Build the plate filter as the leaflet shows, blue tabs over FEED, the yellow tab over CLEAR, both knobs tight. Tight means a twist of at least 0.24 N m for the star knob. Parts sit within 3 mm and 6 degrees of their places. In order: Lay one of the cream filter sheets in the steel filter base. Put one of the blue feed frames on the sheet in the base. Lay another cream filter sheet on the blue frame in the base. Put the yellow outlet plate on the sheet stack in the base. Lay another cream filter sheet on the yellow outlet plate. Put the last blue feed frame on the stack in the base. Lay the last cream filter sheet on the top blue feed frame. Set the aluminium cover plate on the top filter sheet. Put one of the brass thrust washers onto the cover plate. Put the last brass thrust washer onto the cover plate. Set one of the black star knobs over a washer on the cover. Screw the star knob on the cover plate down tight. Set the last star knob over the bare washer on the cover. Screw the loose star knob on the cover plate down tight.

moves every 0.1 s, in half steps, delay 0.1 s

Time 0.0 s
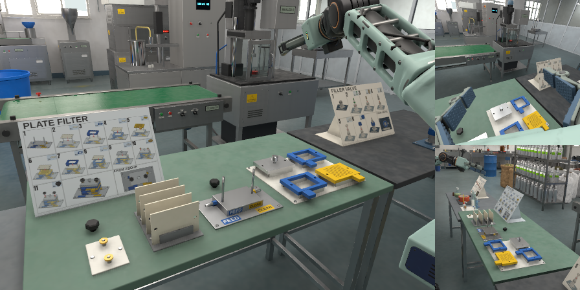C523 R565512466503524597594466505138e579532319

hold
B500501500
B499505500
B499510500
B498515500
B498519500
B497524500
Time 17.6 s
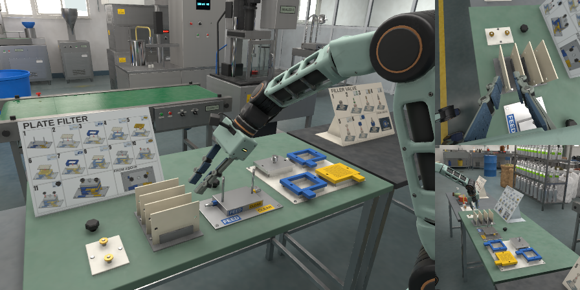C523 R492602430443582491453477585028e573507363

R469532500471502483500
R481520500481500492500
R491508501492500498500
hold
hold
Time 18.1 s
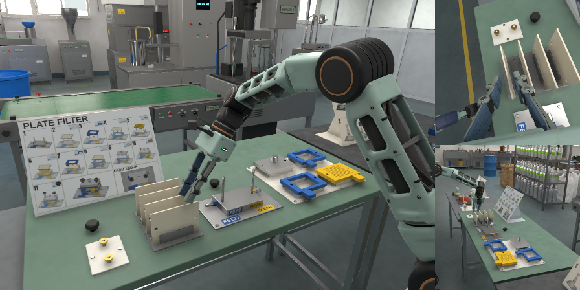C523 R486609431453584474453500588028e559518376

hold
R493512497
R488526491
R482536490
R479536489
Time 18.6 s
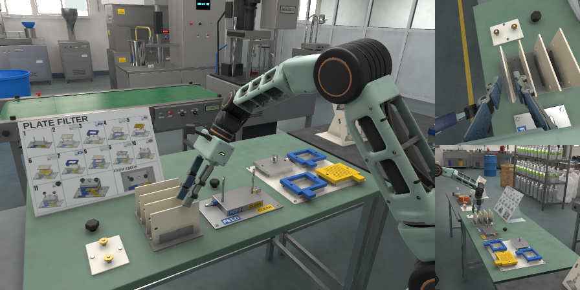C523 R484613429453584475453500588028e558518376

R483530491
R489520493
R495510496
R499504498
hold
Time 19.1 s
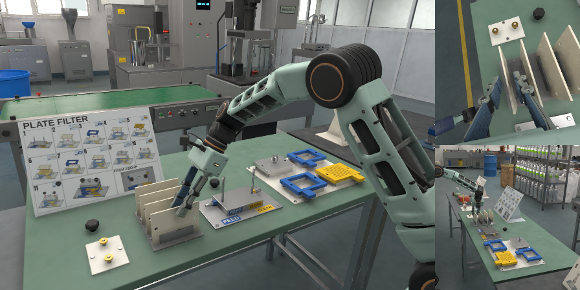C523 R481619428453584475453500588028e555520378

R500500500500500500472
hold
hold
hold
hold
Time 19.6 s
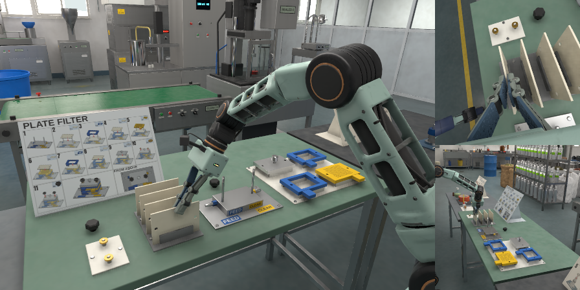C523 R481619428453584475453500588003e555520377

hold
hold
hold
R500478500
R503454501
R514428501509500504500
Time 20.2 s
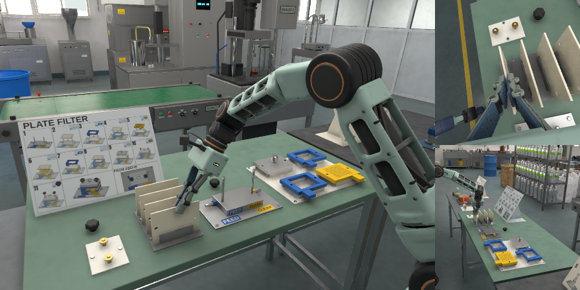C523 R481617428452584474453500588003e555520377

R528414500521498511500
R549420501535498519500
R568442501545498524500
R577460507549500527500
R577468515550500528500
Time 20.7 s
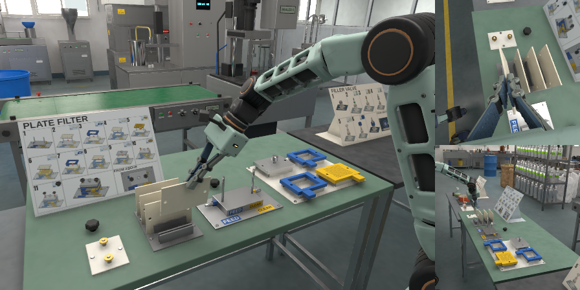C523 R491598428442581495454472584003e574506362

R568482524546498526500
R566494532544498523500
R563506542543498521500
R559514548541500522500
R556522557541500522500
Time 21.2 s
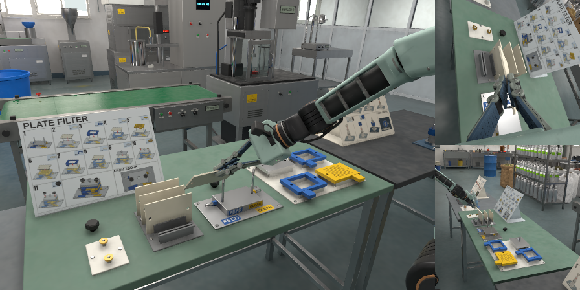C523 R511593435424559526466429562003e591501350

R560532572544500523500
R563538581545500524500
R560540580544500523500e439558639
R552534567537502519500
R537526546527502514500
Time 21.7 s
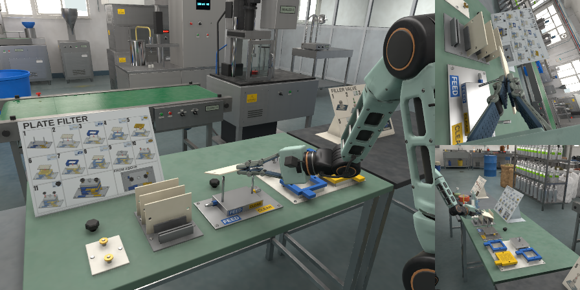C523 R527602453414528543483406528003e580509375

R522516529517500509500
R507506512
R501502502501500502500
R499500498
hold
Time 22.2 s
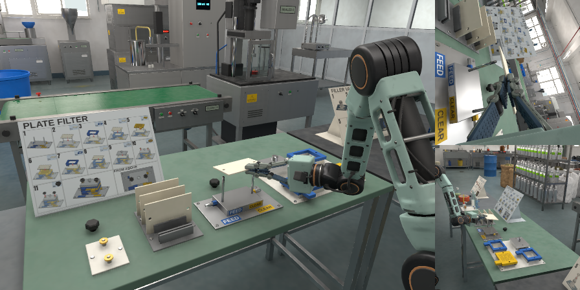C523 R533606460413516546490402515003e577518389

R500500500500500500500
R500500500
R500508500
R499522498501500502500
R499528498
R500524500
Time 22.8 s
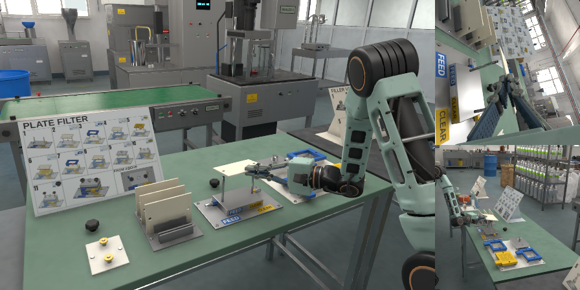C523 R533608460413515547491401515003e576520391

R500518500
R500518500
R499512498
hold
R500500500
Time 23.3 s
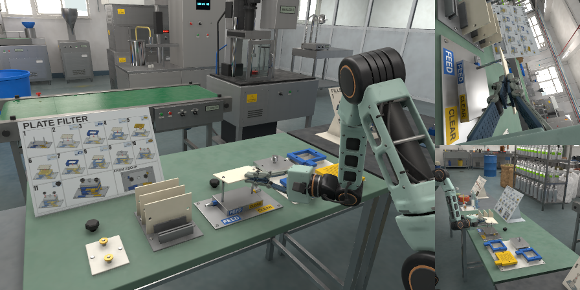C523 R533614460413514547492401514003e575523396

hold
hold
R500514500497502499500
R498534501493502497500
R498552501491502496500
R501564502
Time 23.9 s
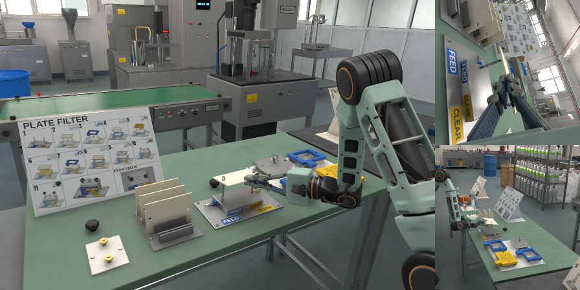C523 R533617460413516547491402517003e574525397

R499564503
R501546502499500498500
R501526502
R498512501
R498502501
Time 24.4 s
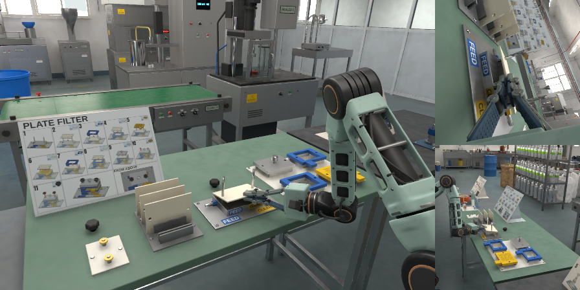C523 R533630460414519547489403520003e572534406

hold
R498498501500500500510
R498500501500500500507
hold
hold
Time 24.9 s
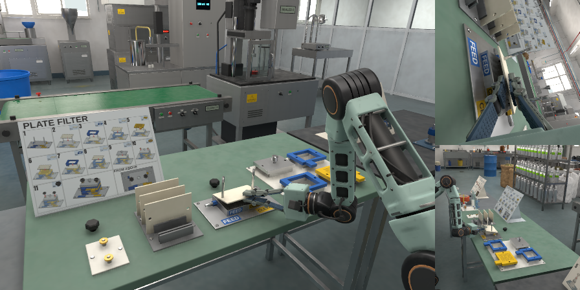C523 R533631460414519547489403520013e572534406

hold
hold
R508498486
R517498471
R524498462
R527500463497504502500
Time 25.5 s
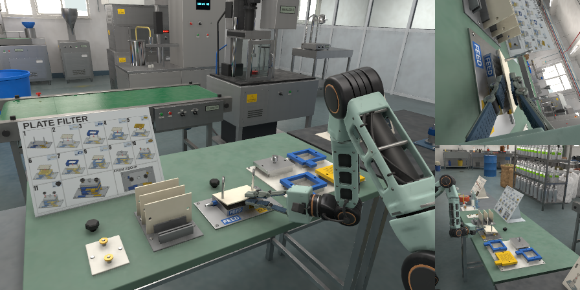C523 R535631456414519547489403520013e573534405

R535496481484516505500
R545492501471526510500e514472480
R552492513463534513500
R553492517459536513537
R553492517459536513500
